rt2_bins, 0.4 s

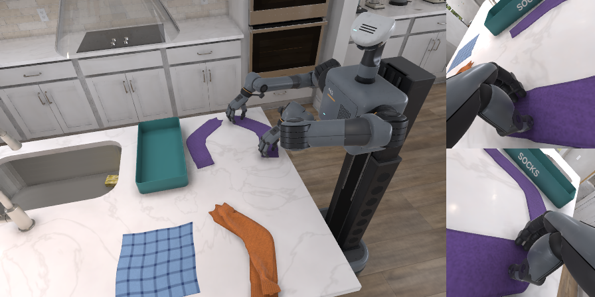R 424 -411 16, 1 0 -100, 97 25 1, 35, tips 16 21 123, 26 72 125, 6 72 124, -15 72 121. L 345 -127 16, 0 0 -100, -97 -24 0, 34, tips 17 -21 123, 26 -72 124, 6 -72 124, -15 -72 121. Base. Camera 714 810 899, -12 -74 -66, -98 20 -5

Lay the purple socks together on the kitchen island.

0 128 128 128 128 128 128 190 128 133 128 128 124 128 128 123 128 128 124 128 128 128 128 128 128 128 187 128 123 128 128 131 128 128 131 128 128 132 128 128 128 128
